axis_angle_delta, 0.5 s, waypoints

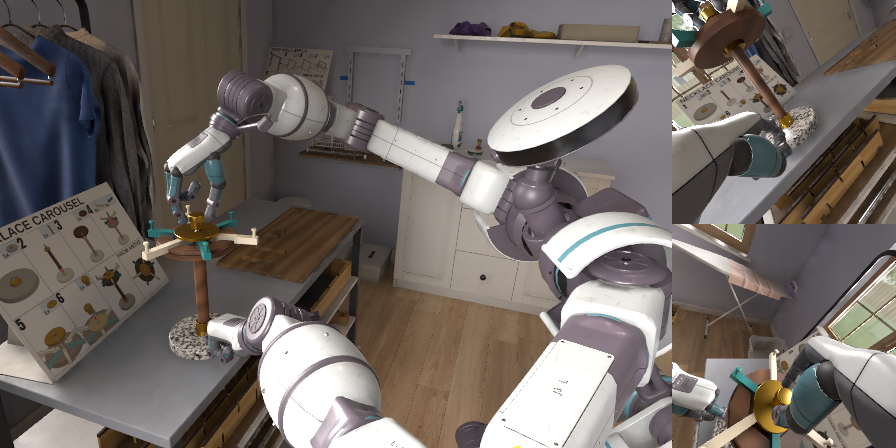R 811 -39 1117, 1 1 -100, 85 53 1, 17, tips 21 32 153, 22 86 155, 9 54 92. L 741 67 830, 20 -16 -97, -76 59 -26, 0, tips 45 -96 117, 40 -136 149, 8 -50 80. Base. Camera 538 864 1469, 0 -93 -37, -100 -1 4

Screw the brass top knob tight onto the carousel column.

right position: 0.1 0.0 -0.1; rotation: -0.13 0.99 -0.04 0.1; gripper: 0.0; thumb: 0.1 1.5 -0.3; index: 0.1 -1.4 -0.3; middle: 0.0 0.0 -0.4
left position: -0.1 0.2 -1.1; rotation: 0.73 0.68 -0.03 2.7; thumb: 0.0 0.0 0.1; index: 0.0 1.6 0.5; middle: 0.0 0.0 0.0
base: 0.0 0.0 0.0
